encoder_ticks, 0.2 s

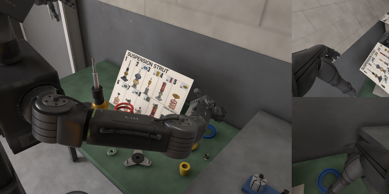R joints 75 41 -97 70 46 -31 100, 702 -236 132, 29 48 -83, 85 -53 -1, 80, tips 12 -22 98, 19 104 97, 5 37 62, -9 33 56, -18 32 53. L joints 127 107 -96 101 133 -65 -34, 401 451 461, 41 -43 -81, -71 41 -57, 81, tips 13 10 103, 18 -89 104, 3 -90 105, -11 -90 102, -24 -88 86. Torso joints 680. Base. Camera -37 -694 835, 51 63 -59, 78 -63 0
2902,2518,948,2845,2576,1693,3187,80,12,-22,98,19,104,97,5,37,62,-9,33,56,-18,32,53,3491,3269,961,3191,3563,1303,1659,81,13,10,103,18,-89,104,3,-90,105,-11,-90,102,-24,-88,86,680,0,0,2048

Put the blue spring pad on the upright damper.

2827,2465,965,2739,2520,1764,3220,80,12,-23,98,20,104,97,5,37,62,-8,33,57,-18,32,53,3491,3270,960,3192,3564,1303,1658,81,13,10,103,18,-89,104,3,-90,105,-11,-90,102,-24,-88,86,681,0,0,2048
